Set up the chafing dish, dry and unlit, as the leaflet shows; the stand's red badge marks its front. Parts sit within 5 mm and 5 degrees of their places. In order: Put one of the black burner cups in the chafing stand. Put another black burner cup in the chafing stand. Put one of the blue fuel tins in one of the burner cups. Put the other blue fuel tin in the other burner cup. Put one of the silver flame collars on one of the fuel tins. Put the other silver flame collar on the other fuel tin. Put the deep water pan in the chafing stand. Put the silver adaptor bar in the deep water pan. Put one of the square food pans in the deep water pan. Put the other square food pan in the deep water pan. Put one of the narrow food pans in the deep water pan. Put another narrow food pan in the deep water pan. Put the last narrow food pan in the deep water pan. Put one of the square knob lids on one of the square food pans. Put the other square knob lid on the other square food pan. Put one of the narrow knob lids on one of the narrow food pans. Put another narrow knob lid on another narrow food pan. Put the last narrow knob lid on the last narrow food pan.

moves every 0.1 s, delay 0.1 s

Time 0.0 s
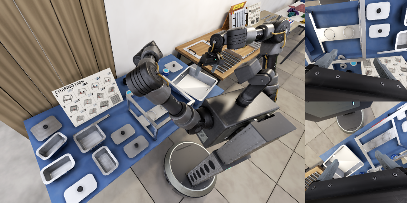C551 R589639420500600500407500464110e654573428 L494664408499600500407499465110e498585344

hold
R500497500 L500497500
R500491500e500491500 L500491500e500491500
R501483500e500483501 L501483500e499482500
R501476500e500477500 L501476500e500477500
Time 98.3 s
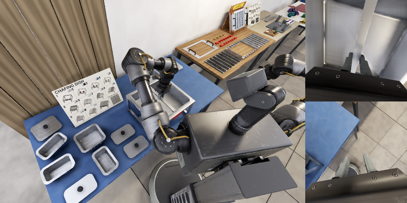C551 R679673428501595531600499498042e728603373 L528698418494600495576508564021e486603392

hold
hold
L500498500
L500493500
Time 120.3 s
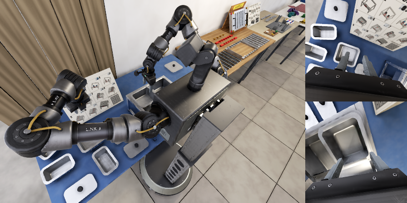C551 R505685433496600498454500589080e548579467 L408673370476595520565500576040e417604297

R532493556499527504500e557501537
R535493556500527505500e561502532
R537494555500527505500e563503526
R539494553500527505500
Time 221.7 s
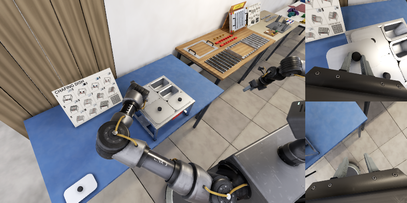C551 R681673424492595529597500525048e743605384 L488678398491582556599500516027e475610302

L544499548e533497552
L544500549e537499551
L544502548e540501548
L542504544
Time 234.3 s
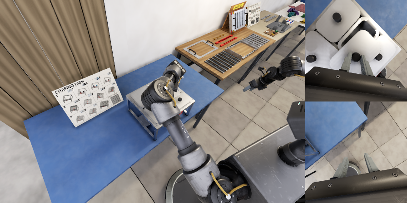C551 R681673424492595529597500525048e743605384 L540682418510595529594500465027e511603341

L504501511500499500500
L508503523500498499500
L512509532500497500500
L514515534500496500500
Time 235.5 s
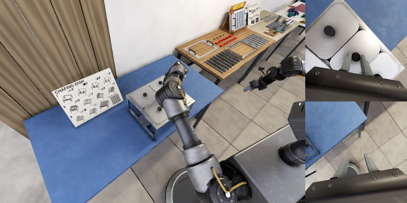C551 R681673424492595530597500525048e743605384 L545692433510595530595500470026e526613352

L499504499499500500521
L499502499
hold
hold
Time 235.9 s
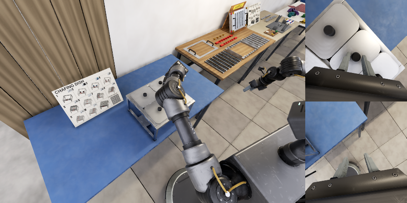C551 R681674424492595529597500525048e743605384 L545692433510595529595500470041e526613352

hold
hold
hold
hold
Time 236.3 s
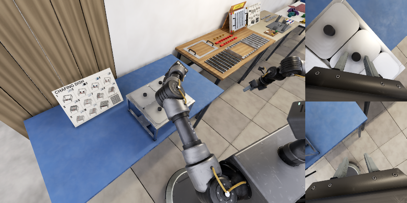C551 R681673424492595529597500525048e743605384 L545692433510595529595499470047e526613353

R500500500500500500540 L500489500
R500500500500500500540 L501477498500500500540
R500500499500500500538 L506467491500500501540
L512466480500500500540
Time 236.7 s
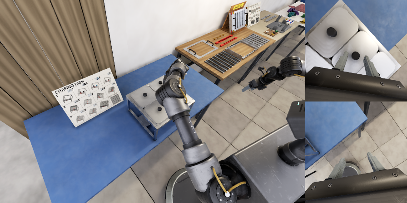C551 R681674424492595529597500525073e743605384 L545687432510595529595499470048e526610352

L521473467500500500535
L528485455
L533494448
L535496445
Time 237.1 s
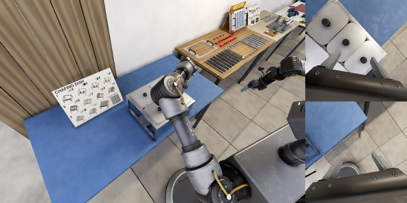C551 R681674424492595529597500525090e743605384 L555677418509595530595500470089e520601346

L536497445
L536497445e497487492
L535497445e504486495
L535497444e509485497
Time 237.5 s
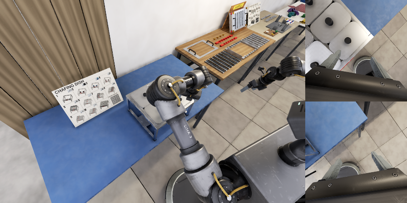C551 R681674424492595529597500525090e743605384 L570675396509595530595501470089e515596341

L533498448e513487500
L530498454e516487501
L523499465
L515499476
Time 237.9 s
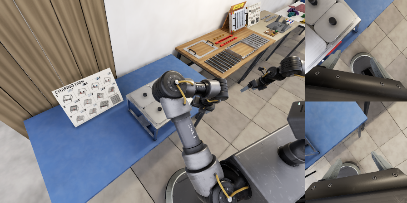C551 R681674424492595529597500525090e743605384 L583674375509595530595500470089e520590340

L508500488
hold
hold
hold
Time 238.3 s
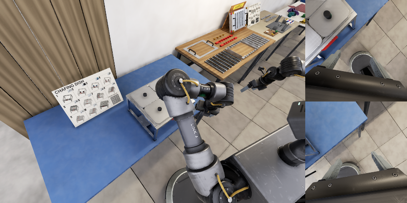C551 R681674424492595529597500525090e743605384 L586674371509595530595500470089e523588341

hold
hold
hold
hold
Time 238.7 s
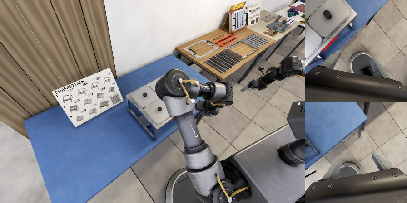C551 R681674424492595529597500525090e743605384 L586674371509595529595500470089e523588341

hold
hold
hold
hold
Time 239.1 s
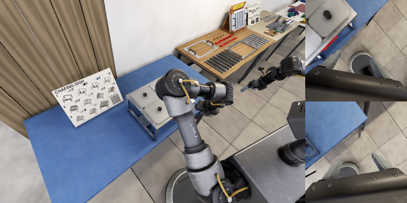C551 R681674424492595529597500525090e743605384 L586674371509595529595500470089e523588341

done
